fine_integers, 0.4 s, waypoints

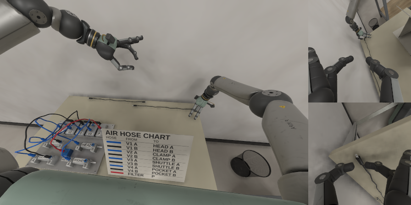R 685 -272 871, 7 22 -97, -94 33 1, 22, tips 0 -21 129, 23 102 130, 0 19 130, -23 103 129. L 564 149 1321, 21 -76 -61, -74 29 -61, 30, tips 0 25 145, 23 -102 129, 0 -23 146, -23 -103 129. Base. Head 6 49. Camera 134 8 1554, 65 7 -76, 10 -99 0
68493,-27160,87142,-17074,24091,2045,2193,0,-2112,12891,2303,10159,13016,0,1850,13034,-2303,10257,12924,56377,14861,132062,12257,-23705,12809,2986,0,2467,14472,2303,-10239,12943,0,-2289,14647,-2303,-10278,12902,0,0,0,1011,8588

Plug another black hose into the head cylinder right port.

68559,-26999,85007,-16771,24140,2099,2196,0,-2138,12850,2303,10280,12935,0,1875,13046,-2303,10266,12947,56390,14876,132056,12257,-23701,12812,3001,0,2478,14466,2303,-10189,12964,0,-2299,14642,-2303,-10212,12908,-3,9,1,1025,8564
